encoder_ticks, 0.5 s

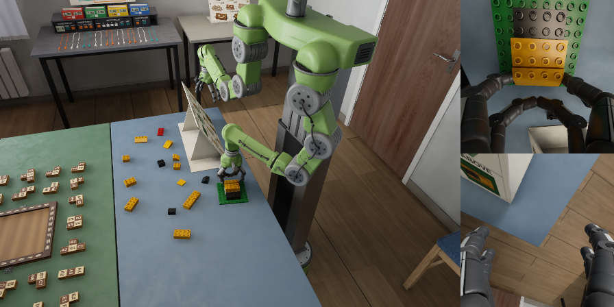R joints 89 2 41 67 125 141 104, 87 -645 121, 0 0 -100, 38 -93 0, 126, tips 18 -74 147, 18 74 147, -18 74 147, -18 -74 147. L joints -59 -28 33 98 133 130 -5, 226 -41 43, 1 0 -100, 96 -29 1, 57, tips 18 37 146, 18 -36 146, -18 -6 140, -18 6 140. Torso joints 766. Base. Camera 698 884 1074, -34 -68 -65, -90 43 2
3062,2073,2509,2809,3471,3654,3231,126,18,-74,147,18,74,147,-18,74,147,-18,-74,147,1378,1732,2425,3162,3559,3522,1995,57,18,37,146,18,-36,146,-18,-6,140,-18,6,140,766,0,0,2048

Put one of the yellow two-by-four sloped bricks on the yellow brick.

3060,2075,2509,2806,3470,3655,3231,126,18,-74,147,18,74,147,-18,74,147,-18,-74,147,1380,1745,2389,3151,3594,3470,2026,42,18,7,137,18,6,131,-18,2,136,-18,-2,136,765,0,0,2048
